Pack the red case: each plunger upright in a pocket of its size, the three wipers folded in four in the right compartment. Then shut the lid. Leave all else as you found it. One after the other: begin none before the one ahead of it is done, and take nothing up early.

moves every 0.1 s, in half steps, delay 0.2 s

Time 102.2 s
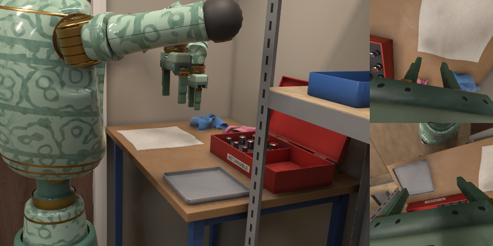C514 R495555528500600500461500592110e518499459 L513580617501600500461501592044e450509648

hold
hold
hold
R493506512500500500460 L501502498500500500496
R486514529500500500460 L501504498
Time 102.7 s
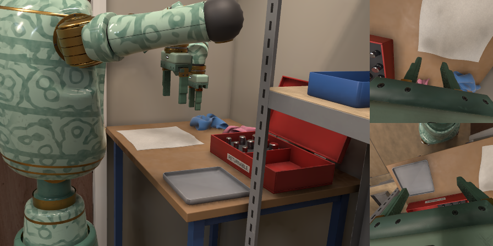C514 R496555528500600500461500592110e518499459 L514580616501600500461500592044e451509647

R478524547500500500460 L501506498
R471532557500500500470 L502508496
R469534563 L502510496
R468534565 L502510496
R469534563 L502510496
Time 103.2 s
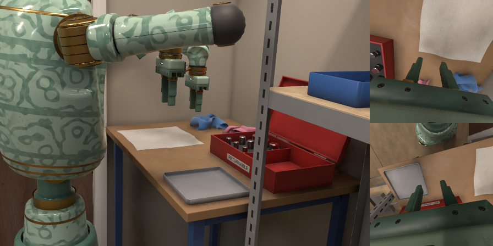C514 R490561538500600499461501592040e521502471 L515582616500600500461500592040e451510647

R467534562 L502510494
R469534563 L502510494
R469534563 L502510496
R468534565 L502510496
R468536565 L502508496
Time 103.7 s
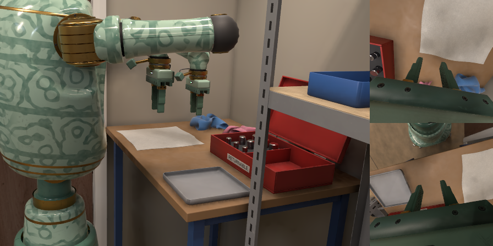C514 R482571556500600499461501592040e521508493 L515585614500600500461500592040e453512646

R468534565 L502508496
R469534563e476532562 L502510494
R468536565503498499500e472534562 L502512494
R472538562 L502514494
R476544553 L504522495
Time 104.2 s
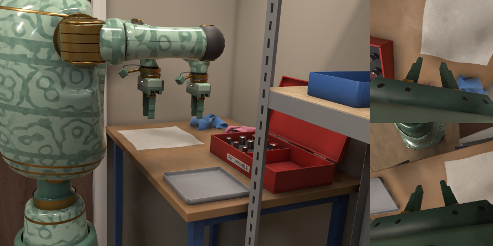C514 R474581573500600499461501592040e515515513 L516588613500600500461500592040e454514645

R479554543 L505534493
R482564533 L508546492
R485568526 L507550494
R490556519 L507544494500500500500
R492540514 L504532495
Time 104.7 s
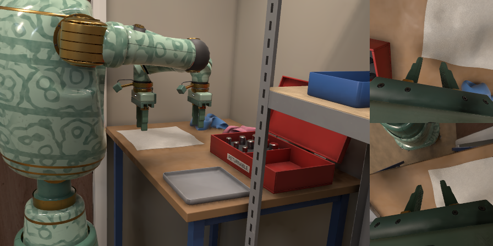C514 R467595585500600499460501592040e507524526 L518597612500600500461500592040e456519642

R498520506 L502514496
R499506502 L500504500
R500500500
L500498500
hold
hold
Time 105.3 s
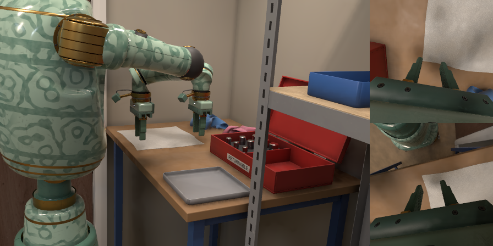C514 R466603588500600500460500592040e504530529 L519603612500600500461500592040e457523640

R498498499
hold
L498498499
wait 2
R498504499 L500504500
R498510499 L500508500
R497516501 L500516500
R497520501 L499520502
R497522501 L499522502
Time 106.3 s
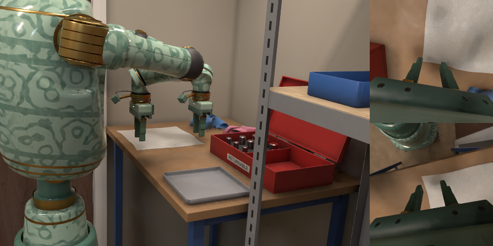C514 R466604588500600500460500592040e504530529 L519604612500600500460500592040e457524640

R496520500e494522498 L499522502
R497516501e494518498 L500518500
R498512499 L500512500
R498506499
hold
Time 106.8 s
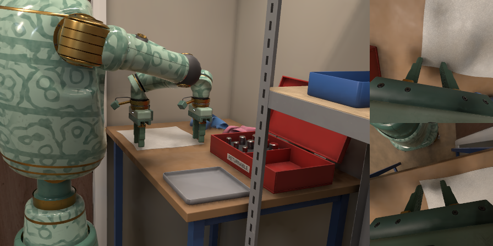C514 R466609588500600500460500592040e502535529 L519610612500600500461500592040e458527639

hold
R500500500
L498500499
R498502499 L498502499
R498502499 L498504499
R500502500
R500502500 L500502500
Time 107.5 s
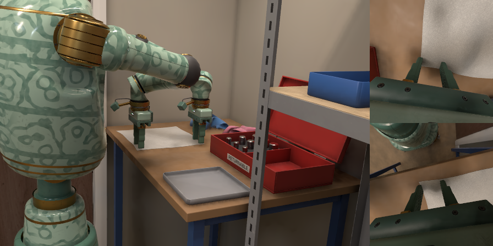C514 R465610588500600500460500592040e502535529 L519610612500600500460500592040e458528638

L500502500
R498502499 L499502497
L499502497
R501502498 L498504499
R501502498
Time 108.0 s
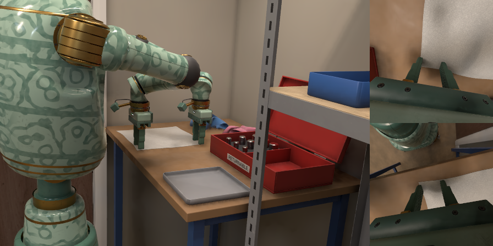C514 R465611589500600500460500592040e501536529 L519611612500600500460500592040e458528638

hold
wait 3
R500500500
R500502500
hold
R500502500
